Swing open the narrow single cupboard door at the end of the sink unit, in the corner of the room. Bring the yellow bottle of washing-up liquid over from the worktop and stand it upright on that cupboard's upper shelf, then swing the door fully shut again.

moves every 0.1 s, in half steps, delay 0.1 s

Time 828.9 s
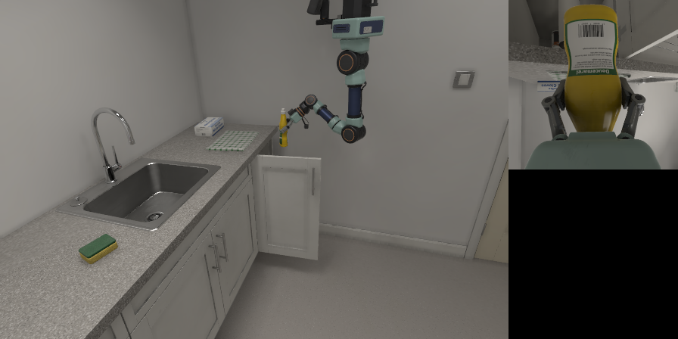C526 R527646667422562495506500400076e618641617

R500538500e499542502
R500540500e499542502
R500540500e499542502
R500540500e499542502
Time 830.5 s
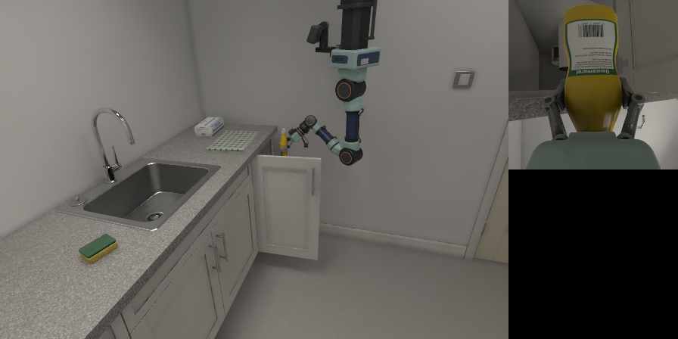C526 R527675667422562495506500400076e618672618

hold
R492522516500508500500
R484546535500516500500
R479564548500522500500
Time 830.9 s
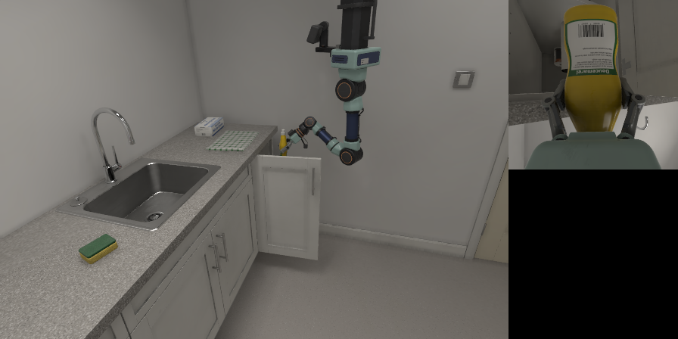C526 R526679669422562498503500400076e618672618

R477574556501526498500
R475582559501528498500
R477586560501528498500
R480588559500526500500
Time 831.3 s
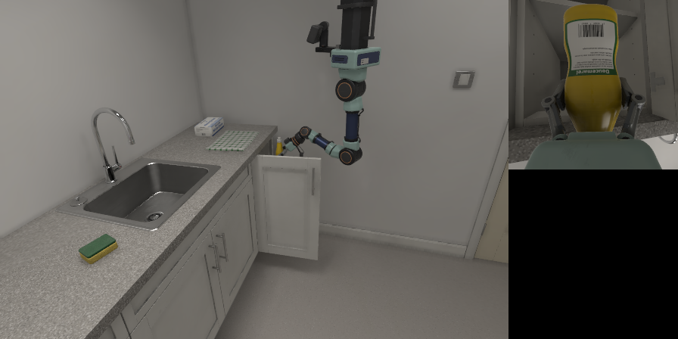C526 R520695681423563512485500401076e617672619

R483584557500522500500
R485586558501518498500
R482582556501516498500
R470570552501512498500
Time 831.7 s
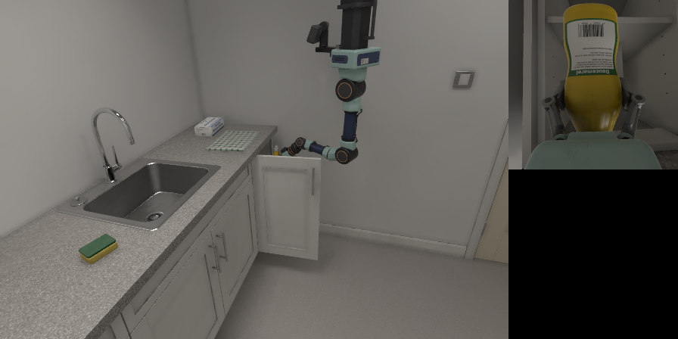C526 R516714693425562523471500404076e613673623

R456556549499510497500
R443536542
R436522536500504500500
R434510531
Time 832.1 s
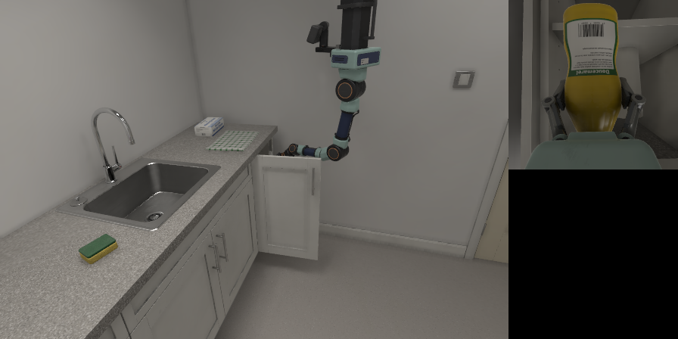C526 R506725703427563527465500406076e603672633

R436504527
R437502525
R438502524
R446504521
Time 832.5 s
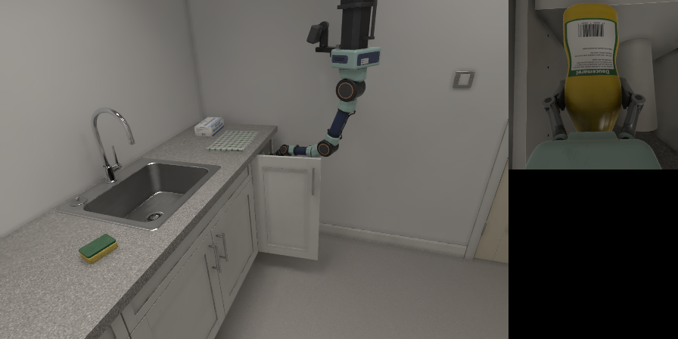C526 R493727708427562528464500407076e592668643

R457506518
R468510513
R480514508
R491514504
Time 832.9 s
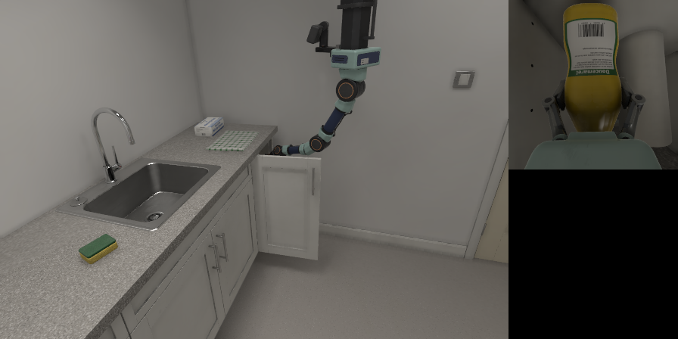C526 R484729711427563528464500407076e582663650

R496516503499500497520
hold
R499506502500500500500
hold
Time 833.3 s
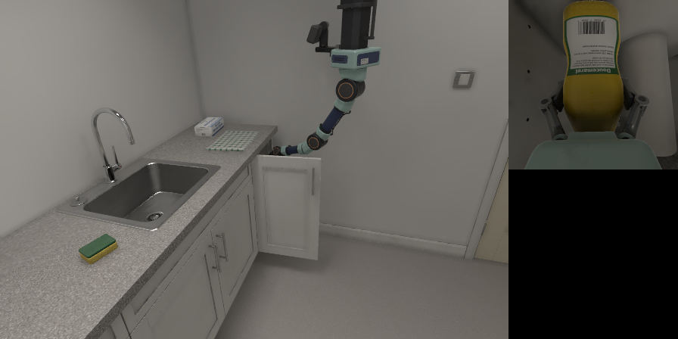C526 R483732712427563528464500407087e578661652

hold
hold
R501500498
hold
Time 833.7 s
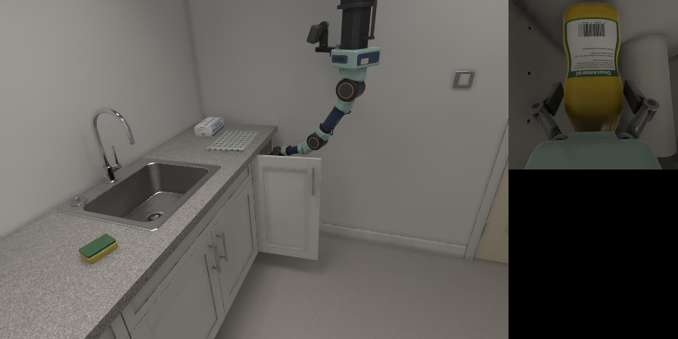C526 R483732712427563528464500407096e578661652

hold
hold
hold
R520496492
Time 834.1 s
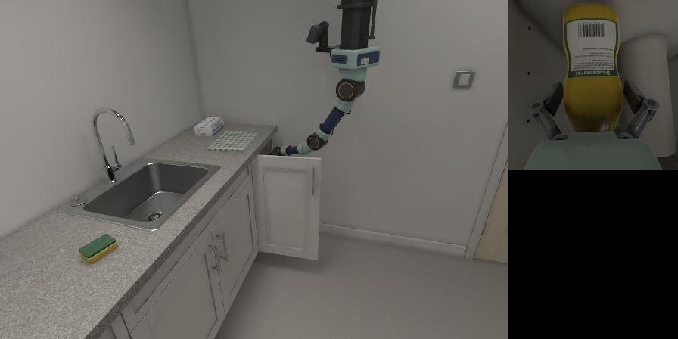C526 R483732712427563528464500407096e579661652

R542490484
R569488473
R578484469
R583482467
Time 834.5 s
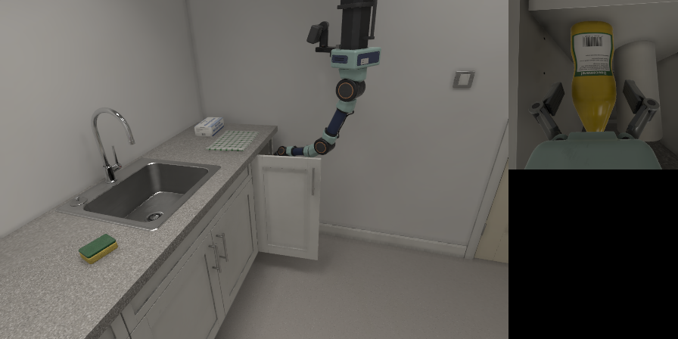C526 R493730708428563528464500407096e588666646

R583482467
R571484472
R558486476
R533492488
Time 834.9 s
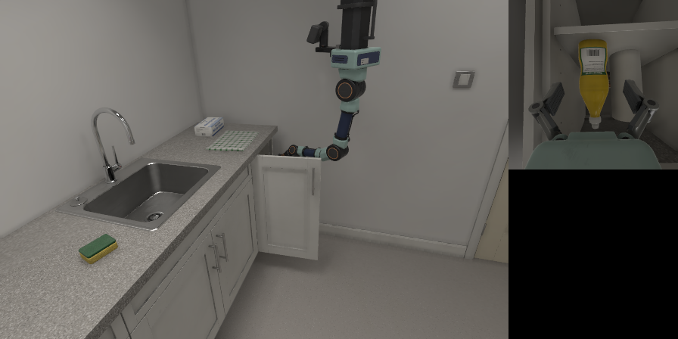C526 R510726702428563528464500407096e603672634

R511498497
R500500500
hold
R502496496500500500460
